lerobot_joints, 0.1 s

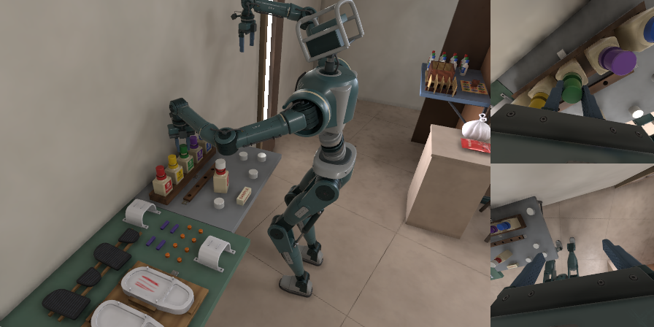R joints 141 27 -128 65 -47 101 -153, 505 -237 463, 0 0 -100, 0 -100 0, 110. L joints 71 41 -62 70 -108 98 158, 566 312 147, 1 -1 -100, -72 -69 0, 34. Torso joints 414. Base. Camera -225 1368 985, 34 -74 -58, -91 -42 1
{"right_j1.pos": 140.9, "right_j2.pos": 27.2, "right_j3.pos": -128.1, "right_j4.pos": 65.3, "right_j5.pos": -46.7, "right_j6.pos": 100.8, "right_j7.pos": -153.0, "right_grip.pos": 100, "left_j1.pos": 70.8, "left_j2.pos": 41.0, "left_j3.pos": -62.5, "left_j4.pos": 70.2, "left_j5.pos": -108.4, "left_j6.pos": 97.7, "left_j7.pos": 158.1, "left_grip.pos": 31, "t1.pos": 414.4, "forward.pos": 0.0, "left.pos": 0.0, "turn_left.pos": 0.0}

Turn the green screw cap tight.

{"right_j1.pos": 140.8, "right_j2.pos": 27.1, "right_j3.pos": -128.1, "right_j4.pos": 65.2, "right_j5.pos": -46.7, "right_j6.pos": 100.8, "right_j7.pos": -153.1, "right_grip.pos": 100, "left_j1.pos": 70.8, "left_j2.pos": 41.1, "left_j3.pos": -62.6, "left_j4.pos": 70.1, "left_j5.pos": -108.3, "left_j6.pos": 97.5, "left_j7.pos": 157.4, "left_grip.pos": 0, "t1.pos": 414.4, "forward.pos": 0.1, "left.pos": 0.0, "turn_left.pos": 0.0}
